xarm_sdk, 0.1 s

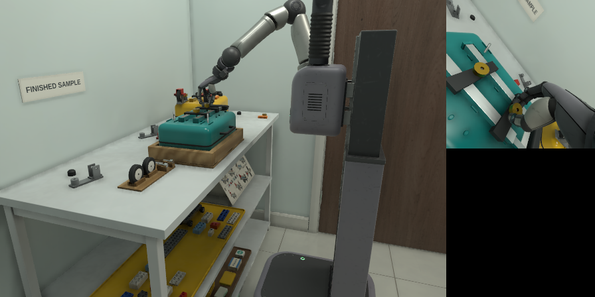R 465 -64 926, -1 1 -100, 100 4 -1, 16, tips 12 25 104, 20 53 105, 6 55 105, -9 36 47. Base. Camera -39 1100 1153, 34 -89 -31, -94 -35 -1
arm.set_servo_cartesian([464.7, -64.2, 925.7, -179.5, -0.4, 92.1])
arm.set_gripper_position(173)
arm.move_thumb(11.9, 25.0, 103.9)
arm.move_index(20.2, 52.6, 104.9)
arm.move_middle(5.7, 55.5, 104.7)
arm.move_ring(-8.8, 36.1, 46.9)
base.move(0.0, 0.0, 0.0)

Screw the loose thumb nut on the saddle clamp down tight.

arm.set_servo_cartesian([464.6, -65.9, 926.3, -179.8, -0.1, 61.1])
arm.set_gripper_position(18)
arm.move_thumb(16.1, 48.3, 95.0)
arm.move_index(18.2, 41.6, 100.9)
arm.move_middle(5.0, 43.2, 99.5)
arm.move_ring(-8.8, 36.2, 46.8)
base.move(-0.1, 0.1, 0.0)
